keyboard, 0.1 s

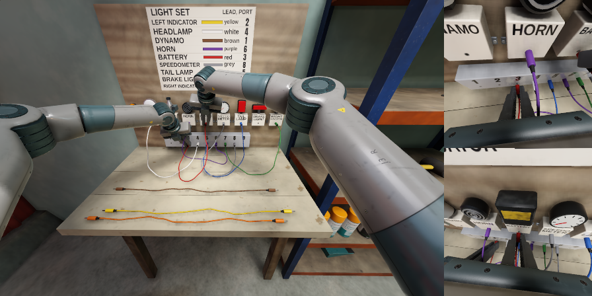R -80 271 702, -11 82 57, 99 14 -1, 11. L -184 387 692, 15 81 57, 98 -17 -1, 10. Base. Camera 448, 0 51 86, 100 0 0

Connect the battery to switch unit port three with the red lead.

R> w3 x10 L> w3 x10
